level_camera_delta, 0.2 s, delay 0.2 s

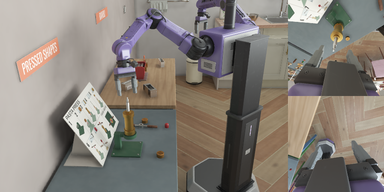R 449 495 2322, 0 100 0, 81 0 59, 94. L -104 545 1244, 8 96 -29, 88 7 47, 72. Base. Camera 873, -2 42 91, 100 4 0

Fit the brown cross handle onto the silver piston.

R500500500500500500500 L517516573506475508471 B500500500
